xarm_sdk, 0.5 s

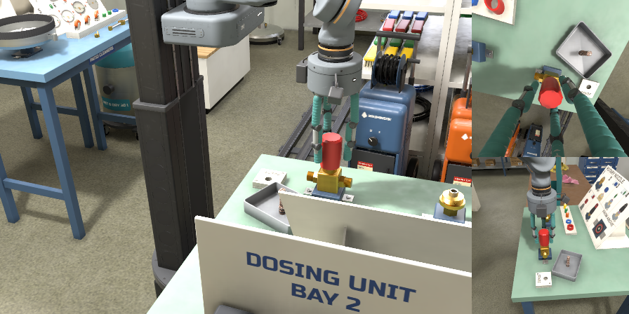R 489 -393 111, 0 0 -100, -54 -84 0, 52. Camera 694 -1343 654, -35 80 -50, 93 37 -5
arm.set_servo_cartesian([489.2, -392.8, 110.6, -180.0, 0.0, -32.8])
arm.set_gripper_position(347)

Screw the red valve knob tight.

arm.set_servo_cartesian([488.7, -393.7, 110.4, -180.1, 0.1, 29.9])
